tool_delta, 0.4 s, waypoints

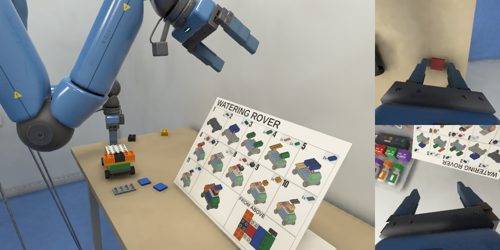R 94 39 567, 79 58 19, -49 44 75, 94. L -288 428 1024, -1 100 0, -28 0 96, 52. Base. Camera 449, 1 32 95, 100 -3 0

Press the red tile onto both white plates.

R500500500 L500500505500500500460 B500500500
